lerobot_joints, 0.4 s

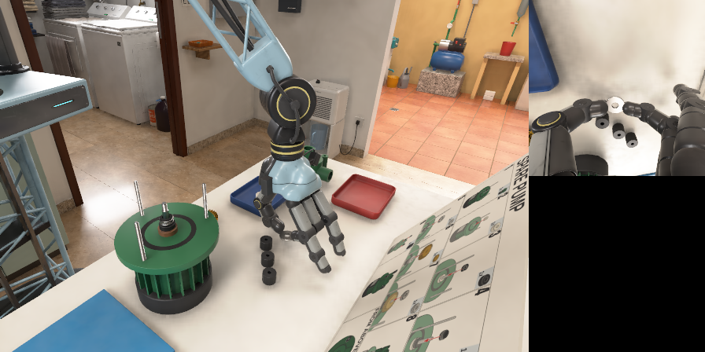R joints 3 48 17 98 -30 34 55, 775 93 27, 10 -5 -99, 92 -39 11, 22, tips 0 -26 158, 30 101 173, 0 19 160, -30 107 171. Torso joints 565. Base. Camera 896 -412 467, -29 81 -51, 94 35 3
{"j1.pos": 3.3, "j2.pos": 48.3, "j3.pos": 16.7, "j4.pos": 97.7, "j5.pos": -29.7, "j6.pos": 33.5, "j7.pos": 55.0, "grip.pos": 14, "thumb_x.pos": 0.0, "thumb_y.pos": -25.9, "thumb_z.pos": 157.9, "index_x.pos": 30.3, "index_y.pos": 100.8, "index_z.pos": 173.3, "middle_x.pos": 0.0, "middle_y.pos": 19.0, "middle_z.pos": 160.3, "ring_x.pos": -30.3, "ring_y.pos": 106.8, "ring_z.pos": 171.0, "t1.pos": 564.6, "forward.pos": 0.0, "left.pos": 0.0, "turn_left.pos": 0.0}

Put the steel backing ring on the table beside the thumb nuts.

{"j1.pos": 2.4, "j2.pos": 49.7, "j3.pos": 15.5, "j4.pos": 97.9, "j5.pos": -30.4, "j6.pos": 31.2, "j7.pos": 55.8, "grip.pos": 4, "thumb_x.pos": 0.0, "thumb_y.pos": -22.5, "thumb_z.pos": 156.6, "index_x.pos": 30.3, "index_y.pos": 100.0, "index_z.pos": 174.0, "middle_x.pos": 0.0, "middle_y.pos": 14.5, "middle_z.pos": 157.6, "ring_x.pos": -30.3, "ring_y.pos": 111.5, "ring_z.pos": 167.4, "t1.pos": 564.7, "forward.pos": 0.0, "left.pos": 0.0, "turn_left.pos": 0.0}
